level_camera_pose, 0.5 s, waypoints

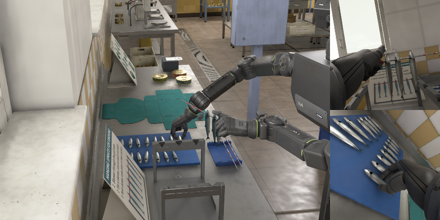R 52 865 1725, 0 100 1, -100 0 -2, 13, tips 12 26 105, 20 52 105, 5 51 105, -8 33 52, -17 33 47. L 152 606 1261, -74 54 41, 67 67 33, 0, tips 46 -84 65, 19 -39 47, 4 -37 44, -10 -35 39, -24 -38 44. Base. Camera 890, -1 39 92, 100 2 0
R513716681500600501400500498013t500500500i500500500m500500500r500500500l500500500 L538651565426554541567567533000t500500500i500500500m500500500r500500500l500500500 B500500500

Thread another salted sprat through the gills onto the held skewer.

R513710681501600499400501499001t502514496i499493498m499495498r500500497l500500497 Li500499499m500499499r500499500
